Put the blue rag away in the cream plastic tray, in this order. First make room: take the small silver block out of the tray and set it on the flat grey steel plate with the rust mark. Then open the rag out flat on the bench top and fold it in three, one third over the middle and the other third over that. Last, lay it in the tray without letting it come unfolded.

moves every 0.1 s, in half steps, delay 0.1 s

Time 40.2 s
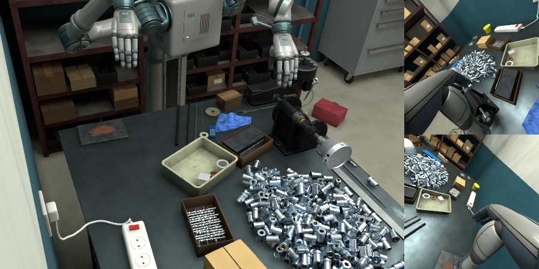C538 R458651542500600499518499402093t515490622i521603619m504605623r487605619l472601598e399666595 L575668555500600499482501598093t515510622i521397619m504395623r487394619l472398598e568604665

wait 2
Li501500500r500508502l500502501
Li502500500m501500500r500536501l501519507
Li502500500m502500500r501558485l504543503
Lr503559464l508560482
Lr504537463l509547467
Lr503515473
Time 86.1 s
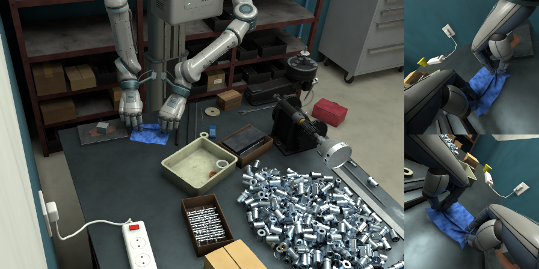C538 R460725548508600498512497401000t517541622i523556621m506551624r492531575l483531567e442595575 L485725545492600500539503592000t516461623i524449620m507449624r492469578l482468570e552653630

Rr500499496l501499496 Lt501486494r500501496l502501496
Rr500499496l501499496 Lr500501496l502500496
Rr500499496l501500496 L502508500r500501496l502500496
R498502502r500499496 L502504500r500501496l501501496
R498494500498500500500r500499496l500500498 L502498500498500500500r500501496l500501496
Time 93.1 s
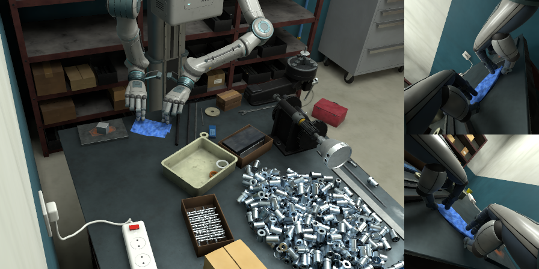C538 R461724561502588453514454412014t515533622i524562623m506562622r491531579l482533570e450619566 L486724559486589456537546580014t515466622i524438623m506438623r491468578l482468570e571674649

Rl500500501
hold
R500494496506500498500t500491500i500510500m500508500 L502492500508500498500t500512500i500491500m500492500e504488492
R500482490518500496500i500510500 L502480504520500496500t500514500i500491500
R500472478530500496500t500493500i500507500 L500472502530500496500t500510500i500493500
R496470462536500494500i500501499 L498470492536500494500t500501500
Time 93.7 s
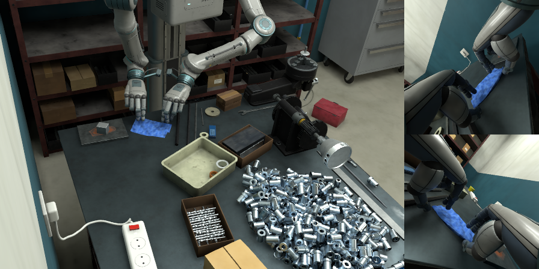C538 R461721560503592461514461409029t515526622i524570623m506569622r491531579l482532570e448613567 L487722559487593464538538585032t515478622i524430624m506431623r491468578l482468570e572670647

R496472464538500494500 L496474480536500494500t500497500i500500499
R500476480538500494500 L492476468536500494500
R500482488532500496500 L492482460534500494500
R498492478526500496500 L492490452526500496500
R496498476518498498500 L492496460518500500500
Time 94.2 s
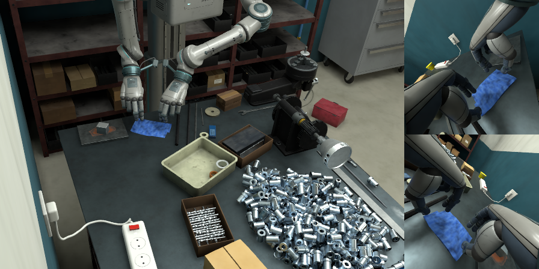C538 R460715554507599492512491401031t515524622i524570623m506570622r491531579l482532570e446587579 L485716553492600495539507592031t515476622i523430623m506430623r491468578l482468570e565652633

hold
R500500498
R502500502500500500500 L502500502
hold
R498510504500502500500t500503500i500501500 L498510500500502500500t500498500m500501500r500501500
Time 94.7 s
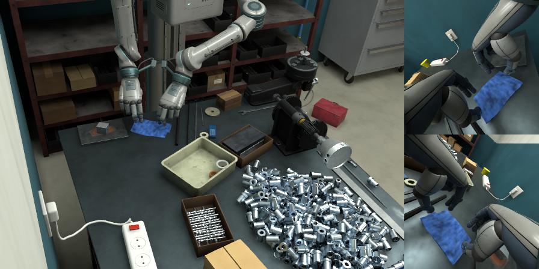C538 R460715552508600498512497401031t515524622i524570623m506570622r491531579l482532570e445585581 L485716549492600501539503592031t515476622i523430623m506430623r491468578l482468570e559650631

R494524514500506500500t501510498i499497500m500496499r500499497l500500499 L494526500500506500500t501490498i500504500m500505499r500501497l501500498
R492532520500508500500t500503499i500501500m500499500r500500499l500500501 L494534500500508500500t500496499i500501500m500502499r500500499l501500500
R492530516500506500500t501510498i499496500m500495499r500499497l501500498 L496530500500506500500t501489497i499506499m500506498r500501497l501500498
R494526510500504500500t500499500i501500500m500501500r500501500l500500501 L498524500500504500500t500504501i500499500m500498500r500500501l500499502
R498520504t500506499i500496500m500497500r500499497l501500499 L498518500i500499500m500498501
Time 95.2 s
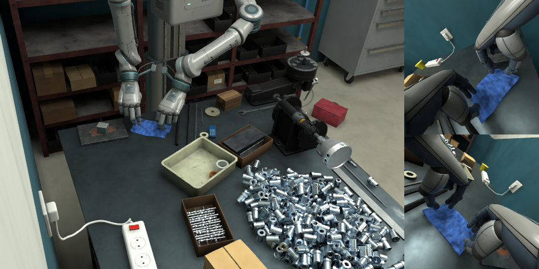C538 R458722555508600497507497400019t516533620i523568623m506567622r491531577l482532569e444590577 L484722549492600502543502590018t516467620i523434622m506435621r491469577l482468569e557653631

R500516502t499493502i500501500m500502501r500500501l500500502 L500516500e494516504
R500516500 L500516500
R500512500 L502512500
R500506500
Lt500497500i500499500m500501500r500500499l501500500
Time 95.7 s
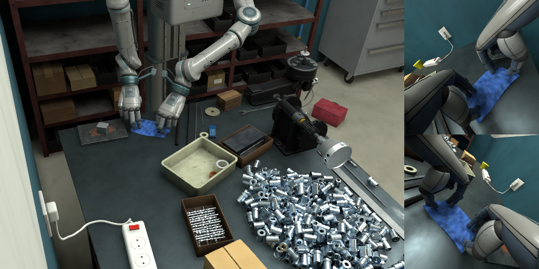C538 R458725556508600497507497400025t515529622i523569623m506568623r491531578l482532570e444595574 L484726549492600501544502590026t515473621i523432623m506432623r491469578l481467570e555656632

Lt500493499i500502500m500503499r500501496l501501498
Rt500496501 Lt501490498i500503500m500505499l502501496
Lt500493498r500501496
Rt500496501 Lt500498500m500502500r500501496l502500496
Rt500496501 Lt500502501r500501496l501501496
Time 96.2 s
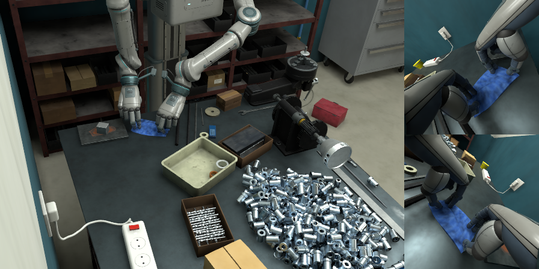C538 R458725555508600497507497400025t515528621i523569623m506569623r491531579l482532570e444595574 L484726549492600501544502590014t516464620i523434623m506437621r491470574l483469566e555656632

Rt500495501 Lt500503501m500499501r500501496l501501496
Lt500503501r500501496l500500499
Rt500495501 Lr500500498l500499501
Lt499502501i500499500r500499501l500499503
Ri500502500 Lt499502501r500499502l500499504
Rt500503500i500499500m500498500r500500498l501500500 L500504500t500499500i500501500m500500501r500499502l500500504
Rt501508498i500497500m500496499r500499496l501500497 L500506498t500495499i500503500m500502500r500500499l501500501
R500506500t501510498i500495500m500495499l502499496 Lt501493498i500504499m500503499r500501496l501500497
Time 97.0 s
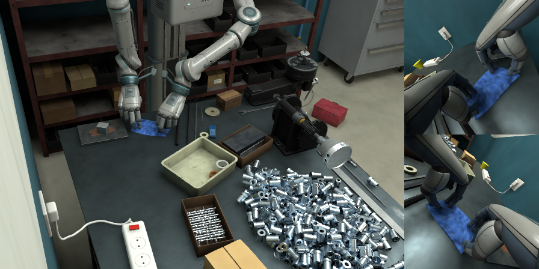C538 R458725555508600497507497400026t515527621i523570623m506568623r491531578l482532570e444595574 L484726549492600501543502590016t515466621i523434623m506436622r492470573l482469565e555656632

Rt501508498m500496499r500499496l502499496 Lt500493498i500504499m500504499
Rt500505499i500497499m500497499r500499496l502499496 Lr500501496l501500496
Rt500504499i500497499m500497499r500499496l501499496 Li500502500r500501496l501500496
Rm500497500r500499496l501499496 Lr500501496
Rr500499496l501500497 Lt500499500m500501500r500500496l501500497
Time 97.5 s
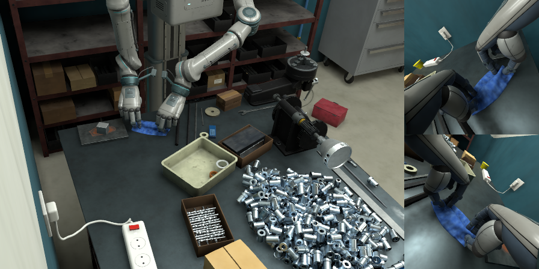C538 R458726555508600497507497400009t516538619i523563622m506562621r492530573l484530564e444596574 L484726549492600501544503590004t516459619i523439622m506441621r492471569l483469560e555656632

Ri500499500r500499496l500500497 Lt500498500i500502500r500500496
Rt500501500i500498500m500499500r500499496 Lm500502500
Rr500499496l500500498 Lr500500497
Rt500502500m500499500r500500496l500501498 Lt500499500i500501500
Ri500499500m500498500 Lt500498500i500501500
Ri500499500r500500497 Li500502500m500501501
Rt500501500i500498500r500500497 Lm500502500
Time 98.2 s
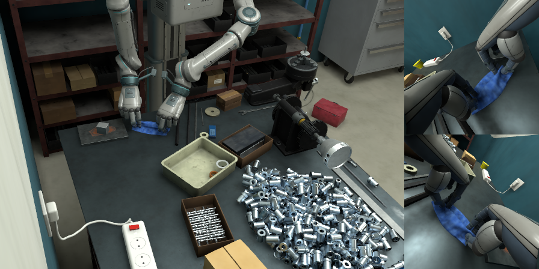C538 R458726556508600497507497400003t516542619i523560622m506558621r492528566l483531557e444596574 L484726549492600501544502590000t516457619i523441622m506443621r492471564l483469557e555656632

Rt500502500m500499500 Lt500498499
Rr500501498 Lt500496499i499503499m500503500
Ri499499500m500499500
Ri499498500
R498498500t500501500m500498501 L500504502
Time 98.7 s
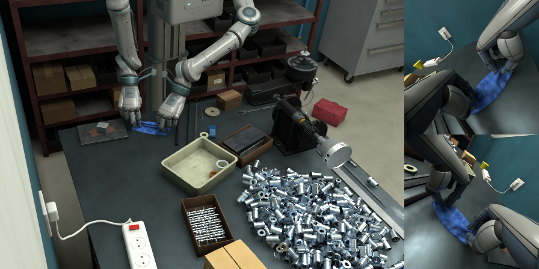C538 R458726556508600497507497400000t516543619i523559622m506557620r492529564l483531557e444596574 L484726549492600501544503590000t516457620i523443622m506444622r492471564l483469557e555656632

R498494500t500502499m500498500 L500500502
R500490498496500502500t500503499i500497499m500497500e498492504 L500494500496500500500
R500484496490500502500t500504499 L500486498488500502500
R500482496482500504500 L500480494482500504500
R500482494474500506500 L500480492474500506500
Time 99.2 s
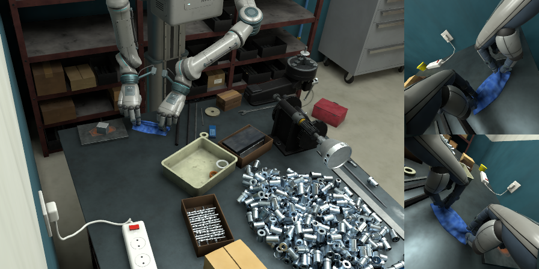C538 R458723555507599492507492401000t516543619i523558622m506555621r492529564l483531557e443594575 L484724549491600495543508590000t516456620i523443622m506444622r492471564l483469557e557656632

R500486492470500506500 L502486492470500506500
R500490490468500506500 L500490492468500508500
R500492488466500508500 L500492490466500508500
R498494490466500508500 L500494490466500508500
R498494490466500506500 L500494488466500508500
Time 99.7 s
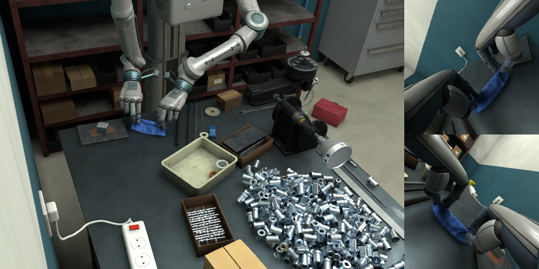C538 R458720551501593464509464407000t516544619i523558622m506556622r492529564l483531557e447602571 L484720545485593467542536583000t516456620i523443622m506444622r492471564l483469557e563662637

R498494490466500506500 L500492488466500506500
R498494490468502506500 L502494490468500506500e480568550
R498494490472502506500 L502496490472498506500e472566552
R500496492480500504500 L504498492480498504500
hold
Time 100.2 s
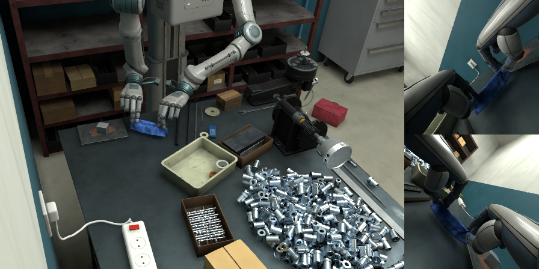C538 R458717548496580440511440420000t516544619i523558622m506556622r492529564l483531557e454616566 L484718542481580443540559570000t516456620i523443622m506444622r492471564l483469557e560679649

R500500500496500500500
R500500500 L500502500
hold
hold
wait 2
R502506512 L502506512
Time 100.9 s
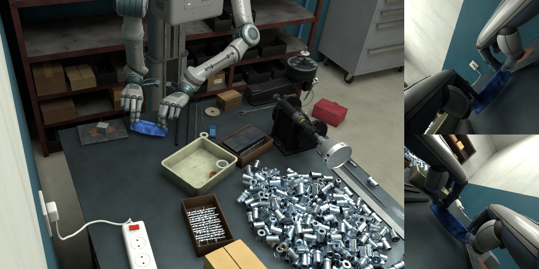C538 R458717548496578437511438422000t516544619i523558622m506556622r492529564l483531557e456618565 L484718542481579441539561569000t516456620i523443622m506444622r492471564l483469557e559681651

R502514524 L504514522
R502516530 L504516528
R502514528 L504514530
R500512530502500500500 L502512530
R500512530504500500500 L502512530502500500500
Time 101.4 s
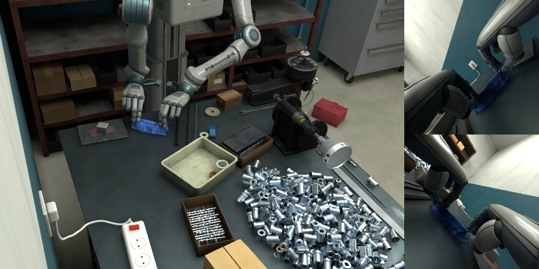C538 R458720554496578437511438422000t516544619i523558622m506556622r492529564l483531557e461624565 L484721547481579441539561569000t516456620i523443622m506444622r492471564l483469557e561684656

R502510530508500498500 L502510530508500498500
R504510528512500498500 L504510528512500496500
R504508522516500496500e468488500 L504510524516500496500e524480488
R504508518518500496500e458480500 L504510518518500496500e522476482
R502504510 L502504510512502498500e514482484
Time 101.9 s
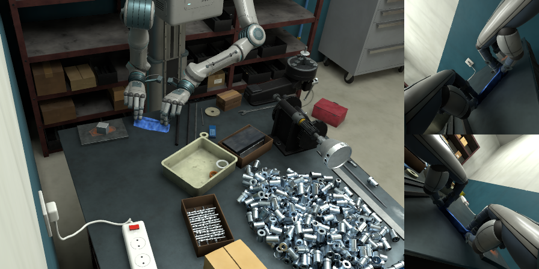C538 R459723561498583445510445417000t516544619i523558622m506556622r492529564l483531557e460626565 L485724555482583448540555573000t516456620i523443622m506444622r492471564l483469557e566683657

R500502504504500498500
hold
R500500500
Rt500503499
R500502502t499500500i500499500m499500500r499500502l500500502 L500502502t500500499i500501500m500501499r499500502l500500502
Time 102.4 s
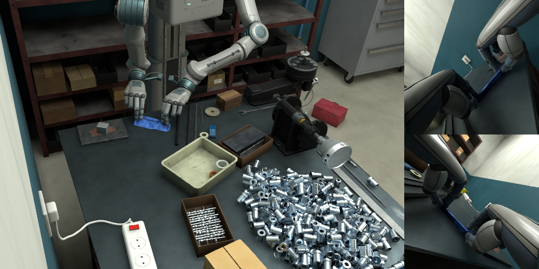C538 R459724563499586449510449414000t516544619i523558622m506556622r492529564l483531557e457625565 L486724556482586452541551576000t516456620i523443622m506444622r492471564l483469557e568681655

R500502504t499494502i500502501m500504501r499499506l500500508 Lt500506501i501497500m500497500r499500503l500500508
Rt499490502i501504501m500507501r499501509l499501512 L500502502t499510502i501495501m500494501r499499509l499499512
Rt499490502 Lt499510502m500494501
Rr500501504 Lr500499504
Ri500501500r500501503l501501504 Lt500504501r500499503l500499504
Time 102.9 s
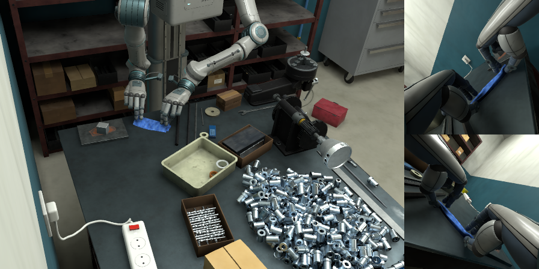C538 R459724563499586449510449415013t515534621i524562623m506563623r492530576l482532569e457625565 L486725557482586452541551576013t515465621i524437623m506438623r492470576l482468568e568681655

Rr500501503l501501502 Lr500499503
Rt500498501l500501502 Lt500504501
Rr500501501 Lt500504502r500499501
Rt500497501 Lt500505502
R500500500502500500500l501500501 L500500500502500500500
R502490500510500500500 L502492502510500498500
R502480496520500496500t500497501 L502482504520500496500t500505501
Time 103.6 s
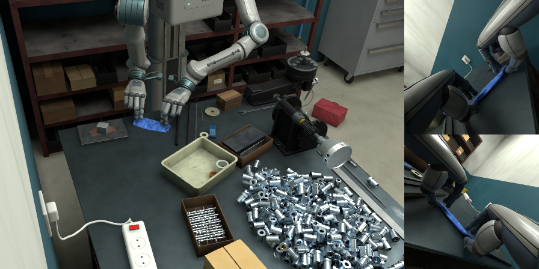C538 R459724563499587450510450414014t515533622i524562623m506563623r492531578l482532571e457625565 L486724557482587453541549577014t515466622i524437623m506437623r492469578l482468570e568681655

R496474472526500494500t500499500 L500474498526500494500
R488470446530500494500t500501500 L500470490530500492500t500499499
R486470448532500492500 L500470482532500492500t500497499e495426442
R490470464532500492500 L500470474532500494500e481430446
R496478498530500494500 L498478470530500494500e470442456
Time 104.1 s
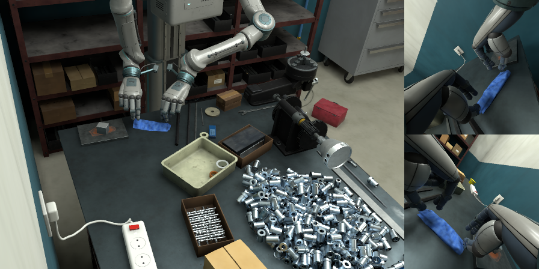C538 R457717555504596473507473404015t515532622i524562623m506563623r492532578l482532571e446598572 L486718555488596477543526586016t515468622i524437623m506437623r492469578l482468570e571664642

R502486524524500496500 L498484472524500496500
R502494524514500498500 L496492484514500498500
L498496494
hold
L502500500500500500500
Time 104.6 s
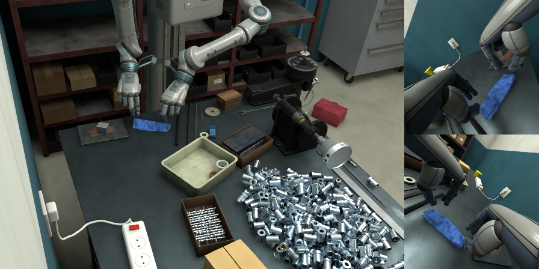C538 R457714558506599487506487401015t515532622i524562623m506563623r492532578l482532571e446587579 L486715551490599491543513589015t515468622i524437623m506437623r492469578l482468570e565655634

hold
R500500496t500497500i500504500m500503500 L504500502
R506502482502502500500 L518490504500494500500
R514504470504504502500m500503500 L538478508500488498500
R520504478506506502500 L560468515500482498500
R522504494506508504500 L574462521500478498500
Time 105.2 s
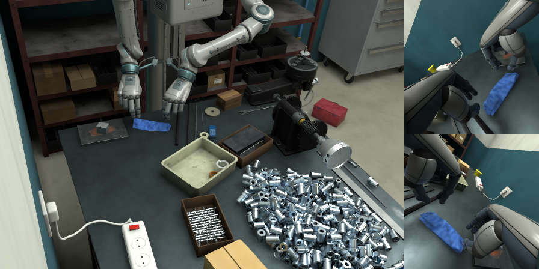C538 R458715555505599489505488401021t515530622i524566623m506566623r492532578l482532571e447587579 L490712552491599490540512591015t515468622i524437623m506437623r492469578l482468570e569654635

R524504504506508504500 L578456531500476498500e566480529
R524506506506508502500 L574454539498474496500
R522506506506508502500 L574456545498474496500
R522506508506508502500 L572456549500474496500e560466537
R522506506506508502500 L570458549502476496500e552470536
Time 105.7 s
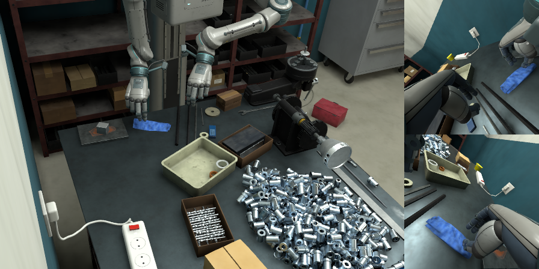C538 R464716555502600494498494400022t515530622i524566623m506566623r492532578l482532571e454586578 L510701561495599487518514597015t515468622i524437623m506437623r492469578l482468570e586646643

R520506502506506502500 L564460545500478496500
R518504498506506502500 L552468536500482498500
R514502496504506502500 L536478524502486498500
R510502496 L518488512
R504502498502500500500
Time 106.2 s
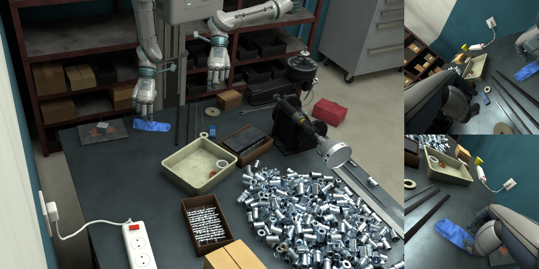C538 R469718556500600499491499400022t515530622i524566623m506566623r492532578l482532571e459586578 L525691571500599486500514599015t515468622i524437623m506437623r492469578l482468570e598639652

L500500500500500500500
L500500500
hold
R500502500
R500514500
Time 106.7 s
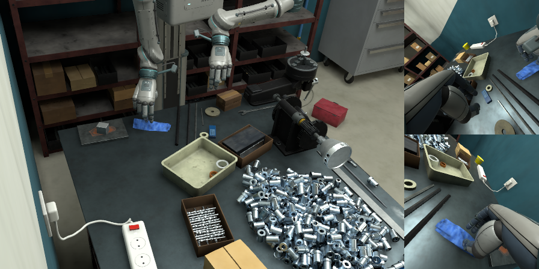C538 R470718555500600500491500400022t515530622i524566623m506566623r492532578l482532571e460586578 L526691572500599486499514599015t515468622i524437623m506437623r492469578l482468570e598638652

R500526500
R498528500
R498524500
R500520500
R500516500
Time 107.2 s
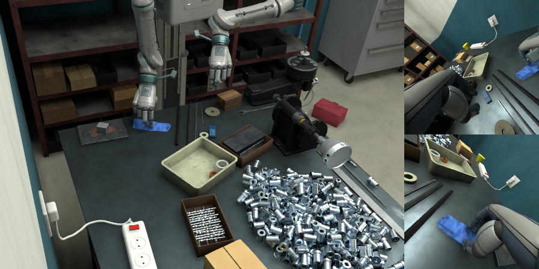C538 R470724555500600500491500400022t515530622i524566623m506566623r492532578l482532571e461593574 L526691572500599486499514599015t515468622i524437623m506437623r492469578l482468570e598638652

R500510500
hold
Rt500499500
hold
Rt500505500i500496500m500495500
R500504500
R500506500i500495499m500495500
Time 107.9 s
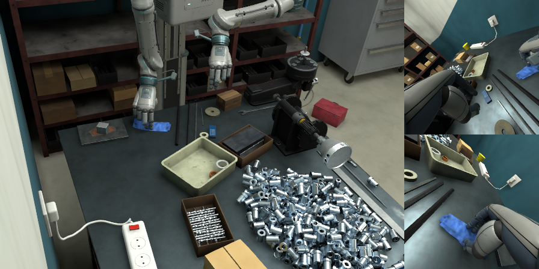C538 R470725555500600500491500400017t515532622i524564623m506564623r492532578l482532571e461594573 L526691572500599486499514599015t515468622i524437623m506437623r492469578l482468570e598638652

Rt500504500i500495499m500495500
Rm500495500
Rt500502500i500499500m500495500
Rt500502500m500496500
Rt500502501m500496500
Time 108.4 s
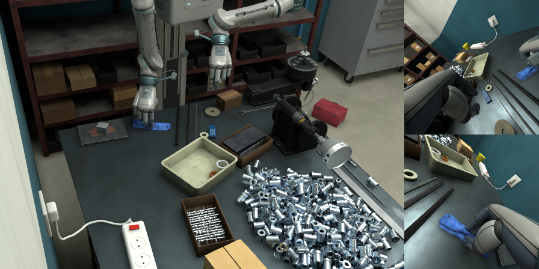C538 R470726556500600500491500400005t515537621i524559622m506556623r492532578l482532571e461594573 L526691572500599486499514599015t515468622i524437623m506437623r492469578l482468570e598638652

Rt500503501i500497499m500496500
Rt500503500i500496499m500496500
Rt501500500i500499500m500495500
Ri500502501m500494500
Ri500497499m500499499
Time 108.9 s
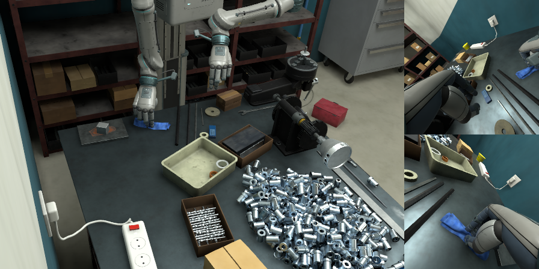C538 R470725555500600500491500400001t515539622i524557622m507552624r492532578l482532571e461594574 L526691572500599486499514599015t515468622i524437623m506437623r492469578l482468570e598638652

hold
Ri500496499
R500504500t500501500i500498500
R500500500i500497499
R500496500i500495498
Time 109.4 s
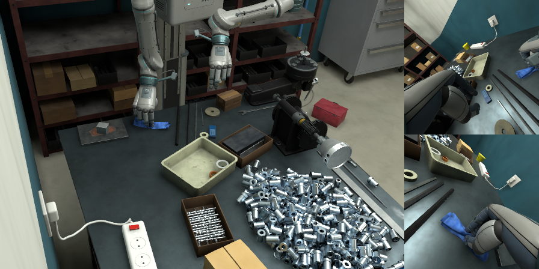C538 R470725555500600500491500400000t515538622i524554621m507553623r492532578l482532571e461594574 L526691572500599486499514599015t515468622i524437623m506437623r492469578l482468570e598639652

R500486498t500503499i499498499m499498499
R502476498t501508497i498497499m499495498r500499497l501500498
R506468494500498500500t502513495i498496499m499493497r500499496l501499496
R510462488500496500500r500499496l502499496
R518454478500490500500r500499496l502499496
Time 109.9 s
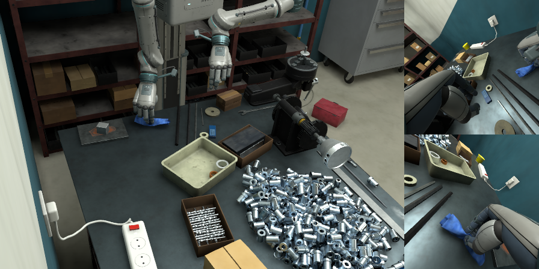C538 R470721555500600500492500400000t515538622i524552620m506552623r492531576l482532569e460589576 L526691572500599486499514599015t515468622i524437623m506437623r492469578l482468570e598638652

R524452472500484500500r500499496l502500496
R524456472500484500500r500499496l501499496
R520464476500486500500r500499496l501499496
R512480486r500499496l500499496
Rr500499496
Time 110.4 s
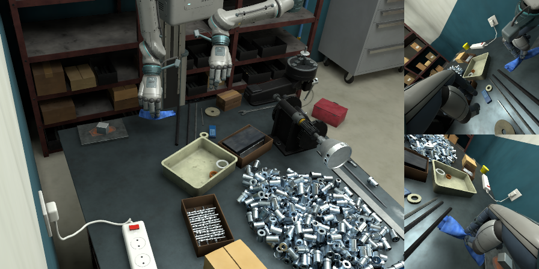C538 R476708548500600500505500400000t515538622i524551620m506551623r492529571l484530561e460578586 L526691572500599486499514599015t515468622i524437623m506437623r492469578l482468570e598638652

R500500498r500499496
Rr500499496l500501499
Rr500500496l501501499
R500500500500498500500l501501499
R510498486500490500500
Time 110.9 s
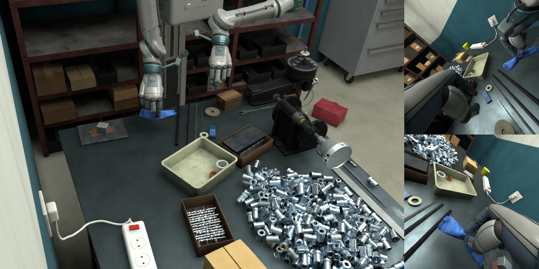C538 R476708548500600500505500400000t515538622i524551620m506551623r492528566l483531558e460578586 L526691572500599486499514599015t515468622i524437623m506437623r492469578l482468570e598638652

R522496468500482500500r499501497
R534494452500474500500
R541494444500468500500
R543492442500468500500r500500498
R543492440500466500500l500500501
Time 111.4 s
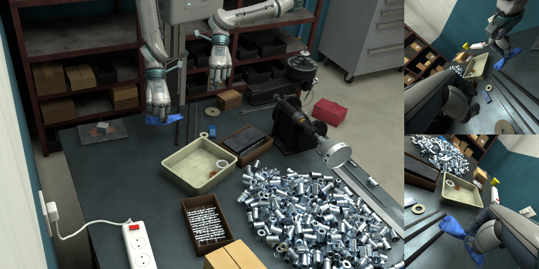C538 R485707535500600500529500404000t515538622i524551620m506551623r492529564l483531556e458580584 L526691572500599486499514599015t515468622i524437623m506437623r492469578l482468570e598638652

R543492440500466500500
R545494440500466498500
R543496440498468498500
R541498442498468500500
R545498438500466500500
